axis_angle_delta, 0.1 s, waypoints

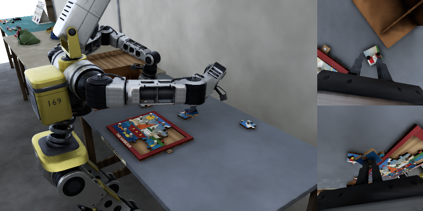R 497 -121 880, -31 38 -87, -77 -64 -1, 10. L 411 163 866, -14 25 -96, 88 47 -1, 34. Base. Camera -243 -1065 1486, 46 77 -44, 85 -53 -4

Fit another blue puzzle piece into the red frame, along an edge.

right position: -10.0 -0.8 0.0; rotation: -0.01 0.01 1.00 42.4; gripper: 0.0
left position: 1.1 1.0 -1.2; rotation: -0.62 -0.78 -0.08 1.2
base: -0.1 0.0 0.0
